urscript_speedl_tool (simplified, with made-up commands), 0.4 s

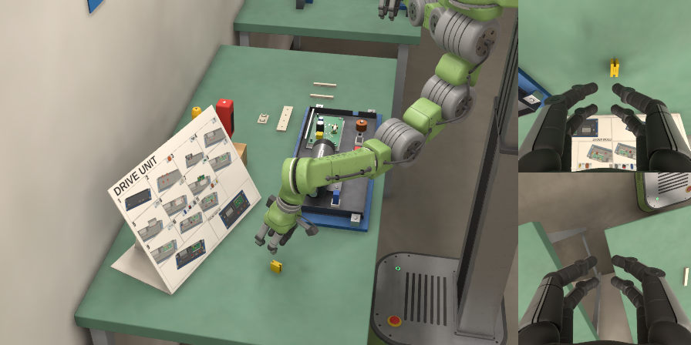R 450 1078 2341, 0 100 0, -43 0 -90, 19, tips 18 -18 146, 18 18 147, -18 17 147, -18 -17 146. L 14 1171 1254, -24 95 19, -60 1 -80, 20, tips 18 18 147, 18 -18 147, -18 -18 146, -18 18 146. Base. Camera 1246, -1 61 79, 100 2 0

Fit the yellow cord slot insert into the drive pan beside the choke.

right: speedl(in_tool([0.000, 0.001, -0.002, 0.00, 0.00, 0.00]), a=5)
right: rq_move(216)
right: set_thumb([0.000, 0.000, 0.000])
right: set_index([0.000, 0.000, 0.000])
right: set_middle([0.000, 0.000, 0.000])
right: set_ring([0.000, 0.000, 0.000])
left: speedl(in_tool([0.019, 0.034, 0.009, 0.01, 0.00, 0.04]), a=5)
left: rq_move(214)
left: set_thumb([0.000, 0.000, 0.000])
left: set_index([0.000, 0.000, 0.000])
left: set_middle([0.000, 0.000, 0.000])
left: set_ring([0.000, 0.000, 0.000])
set_base([0.000, 0.000, 0.000])
